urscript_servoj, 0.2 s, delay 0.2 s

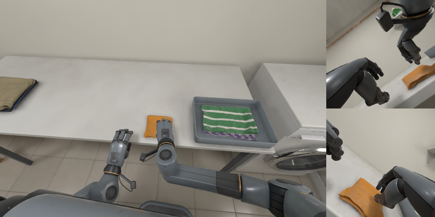R joints 27 26 -83 98 -44 -69 100, 473 75 865, 53 12 -84, 83 12 54, 10, tips 17 33 123, 25 60 124, 6 58 124, -13 57 121. L joints -31 44 -32 105 -116 -48 145, 393 210 867, 83 0 -55, -55 -2 -83, 46, tips 17 -16 123, 26 -78 125, 6 -78 125, -15 -78 121. Torso joints 718. Base. Head 9 52. Camera 125 11 1466, 61 9 -78, 15 -99 0
servoj([0.4774, 0.4474, -1.4495, 1.7102, -0.7593, -1.2124, 1.7538]) # right
rq_move(229) # right
set_thumb([0.017, 0.033, 0.123]) # right
set_index([0.025, 0.060, 0.124]) # right
set_middle([0.006, 0.058, 0.124]) # right
set_ring([-0.013, 0.057, 0.121]) # right
servoj([-0.5409, 0.7643, -0.5601, 1.8371, -2.0163, -0.8464, 2.5381]) # left
rq_move(133) # left
set_thumb([0.017, -0.016, 0.123]) # left
set_index([0.026, -0.078, 0.125]) # left
set_middle([0.006, -0.078, 0.125]) # left
set_ring([-0.015, -0.078, 0.121]) # left
set_torso([0.718])
set_base([0.000, 0.000, 0.0000])
set_head([0.1497, 0.9001])

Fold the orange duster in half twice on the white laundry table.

servoj([0.5034, 0.3597, -1.4066, 1.6336, -0.5798, -1.2221, 1.6253]) # right
rq_move(255) # right
set_thumb([0.017, 0.039, 0.123]) # right
set_index([0.024, 0.053, 0.125]) # right
set_middle([0.006, 0.052, 0.125]) # right
set_ring([-0.013, 0.052, 0.121]) # right
set_thumb([0.017, -0.015, 0.123]) # left
set_base([0.000, 0.000, 0.0002])
